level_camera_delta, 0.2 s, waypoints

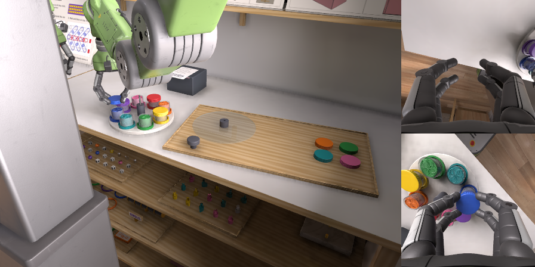R -259 391 859, 1 100 -1, -97 1 -23, 25, tips 20 -20 145, 18 21 146, -18 21 145, -18 -21 145. L -463 343 950, 0 100 0, 96 0 -29, 40, tips 18 28 147, 18 -28 147, -18 -28 146, -18 28 147. Base. Camera 1277, 0 52 86, 100 -1 0

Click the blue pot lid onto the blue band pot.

R499514501501500501486t498519492i502469486m502471487r502530486 L500500500499501500501t500500500i500500500m500500500r500501500 B500500500
